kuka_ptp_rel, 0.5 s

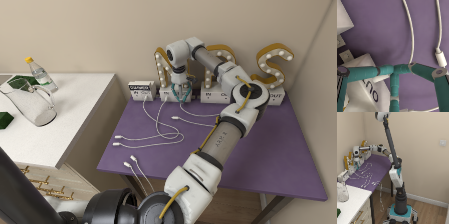R joints 114 45 -96 74 -85 92 93, 693 -253 44, 4 -1 -100, -44 90 -2, 0, tips 0 -4 196, 3 3 197, -6 7 199. Torso joints 176. Base. Camera 6 -275 696, 68 11 -72, 2 -99 -13

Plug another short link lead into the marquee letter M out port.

PTP_REL {A1 0.04, A2 0.01, A3 0.00, A4 0.10, A5 -0.01, A6 0.02, A7 0.09}
GRIP(18.1)
SET_thumb({thumb_x 0.0, thumb_y -41.8, thumb_z 18.8})
SET_index({index_x 48.5, index_y 27.9, index_z 27.2})
SET_middle({middle_x -46.4, middle_y 25.8, middle_z 26.9})
